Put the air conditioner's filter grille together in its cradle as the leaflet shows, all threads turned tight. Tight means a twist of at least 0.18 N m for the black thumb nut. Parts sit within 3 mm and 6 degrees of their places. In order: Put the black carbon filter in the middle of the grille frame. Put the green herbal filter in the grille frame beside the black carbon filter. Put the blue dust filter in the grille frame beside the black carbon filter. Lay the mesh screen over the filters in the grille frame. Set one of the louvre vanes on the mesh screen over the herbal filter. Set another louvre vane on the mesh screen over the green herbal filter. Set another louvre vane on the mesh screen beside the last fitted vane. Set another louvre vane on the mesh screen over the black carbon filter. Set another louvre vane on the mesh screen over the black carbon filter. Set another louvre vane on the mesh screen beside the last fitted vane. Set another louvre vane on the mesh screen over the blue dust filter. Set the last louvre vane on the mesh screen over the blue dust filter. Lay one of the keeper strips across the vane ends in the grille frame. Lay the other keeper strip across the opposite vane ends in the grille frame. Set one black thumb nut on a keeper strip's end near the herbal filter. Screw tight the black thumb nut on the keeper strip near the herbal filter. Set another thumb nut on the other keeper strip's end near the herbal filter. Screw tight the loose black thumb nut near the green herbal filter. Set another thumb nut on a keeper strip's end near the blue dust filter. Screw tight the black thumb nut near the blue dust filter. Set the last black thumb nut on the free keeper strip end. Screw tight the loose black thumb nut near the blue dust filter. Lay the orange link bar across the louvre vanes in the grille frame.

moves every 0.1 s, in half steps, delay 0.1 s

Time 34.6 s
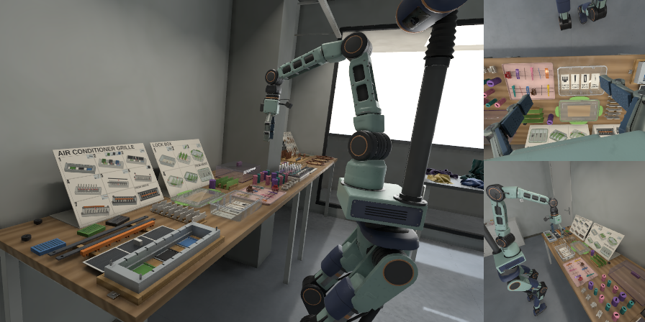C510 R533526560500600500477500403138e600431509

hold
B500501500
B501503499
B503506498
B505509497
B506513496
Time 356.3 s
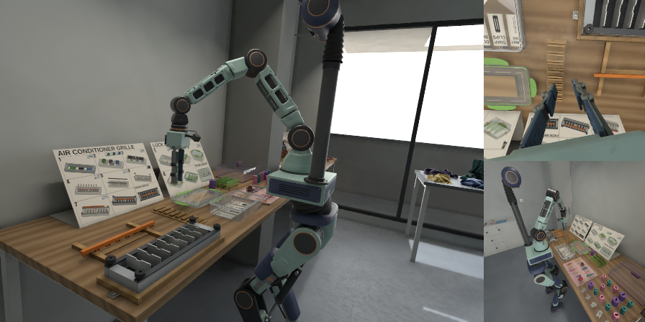C510 R441565508500600500483500401036e508447538

hold
hold
hold
hold
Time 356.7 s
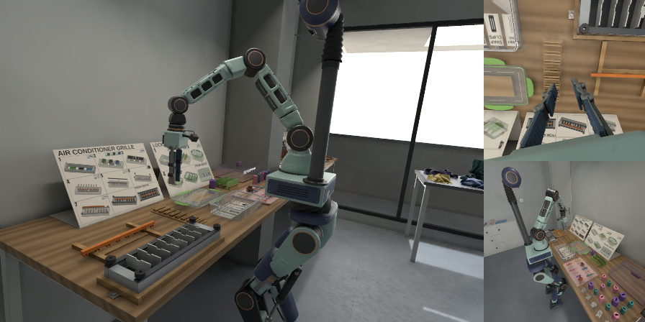C510 R440565506500600500483500401036e507447536

hold
R495504489500494500500
R487510475500488500497
R473518451500476500500
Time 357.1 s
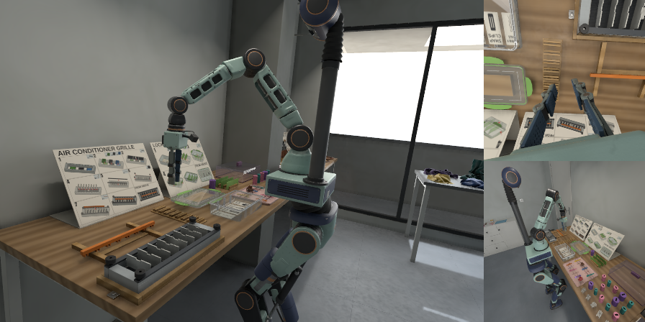C510 R439566504500600500486500401036e506447536

R463524431500464500495
R454532409500454500500
R448536396500448500500
R444540391501446502500
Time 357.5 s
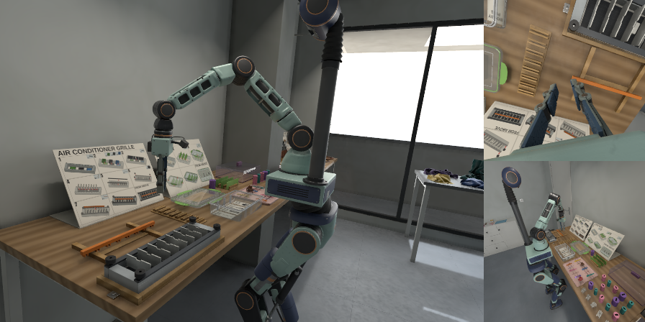C510 R430572488501600500515500401031e496456530

R444540391499444503495
R445540393499444503500
R449540402499444503500
R465540430499442503500
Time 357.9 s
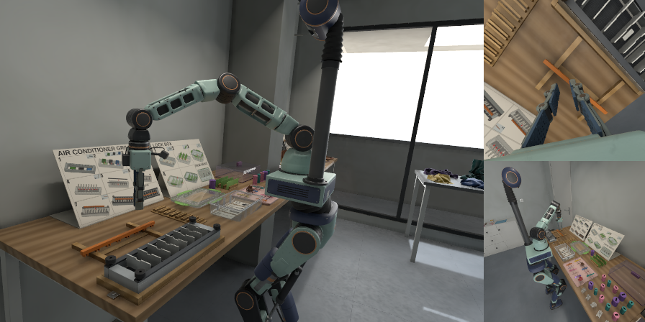C510 R418581465501600501554500416026e483476516

R478538457499442503500
R489532483499450503500
R496526495499458503500
R498518501499470503500
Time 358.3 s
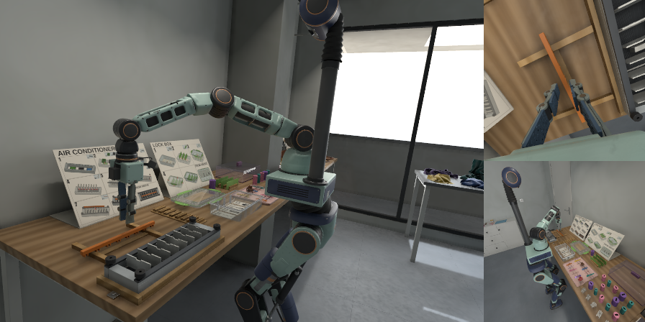C510 R414588456501600501583500444026e478490508

R498512501498482501500
hold
hold
hold
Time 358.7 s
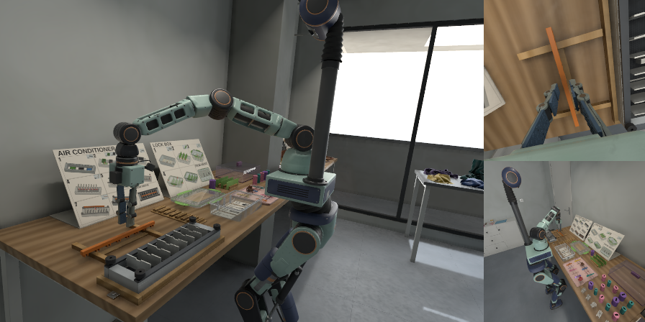C510 R413591457500600500589500455026e478491509

hold
R498508496
R496518491
R494532485500498500500e491536484
R491540484e493542483
